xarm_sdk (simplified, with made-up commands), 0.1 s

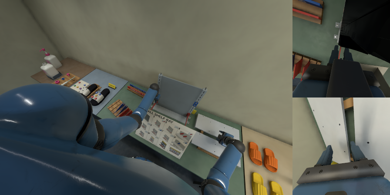R 605 -378 101, 58 0 -81, -81 0 -58, 58. L 639 235 145, 17 0 -99, 0 -100 0, 20. Base. Camera 97 36 926, 54 29 -79, 48 -88 0
right.set_servo_cartesian([604.7, -377.5, 101.0, -144.4, 0.1, -90.1])
right.set_gripper_position(524)
left.set_servo_cartesian([639.2, 235.0, 145.4, -179.8, -9.8, -0.1])
left.set_gripper_position(185)
base.move(0.0, 0.0, 0.0)

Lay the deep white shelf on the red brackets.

right.set_servo_cartesian([607.7, -377.6, 96.3, -144.4, 0.1, -90.1])
left.set_servo_cartesian([639.2, 235.1, 145.6, -179.8, -9.8, -0.1])
